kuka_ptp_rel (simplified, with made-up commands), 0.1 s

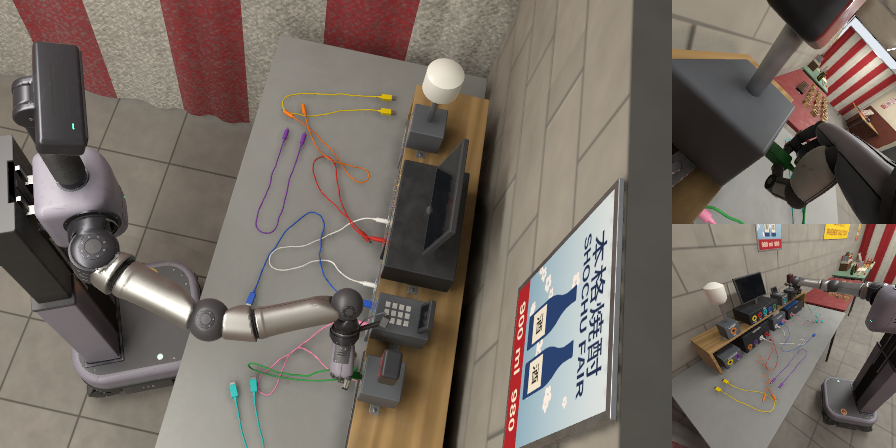R joints 82 45 110 47 34 104 -72, 568 -483 223, 10 -13 -99, -40 -91 8, 4, tips 15 27 90, 15 49 92, 5 38 52, -9 37 47. Torso joints 792. Base. Camera 357 -803 1816, 15 40 -91, 98 -21 7

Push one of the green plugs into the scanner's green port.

PTP_REL {A1 0.46, A2 -1.15, A3 -0.20, A4 -2.00, A5 -0.24, A6 -0.65, A7 -0.49}
GRIP(0.0)
